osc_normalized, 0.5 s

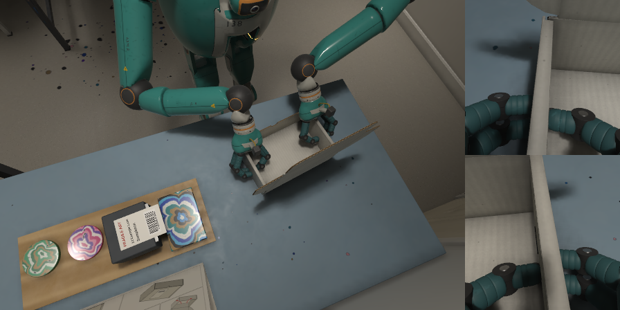R 530 -174 16, 64 -8 -76, -8 -100 3, 5, tips 0 -9 128, 12 13 131, -12 14 131. L 537 63 28, 71 5 -71, 4 -100 -3, 6, tips 0 10 128, 12 -12 130, -12 -13 130. Base. Camera 671 -354 742, -28 20 -94, 47 88 4

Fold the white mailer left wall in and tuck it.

[0.000, 0.000, 0.000, 0.000, 0.000, 0.000, 1.00, 0.000, 0.000, 0.000, 0.000, 0.000, 0.000, 0.000, 0.000, 0.000, -0.004, -0.002, -0.016, 0.003, -0.002, -0.004, 1.00, 0.000, 0.000, 0.000, 0.000, 0.000, 0.000, 0.000, 0.000, 0.000, 0.000, 0.000, 0.000]
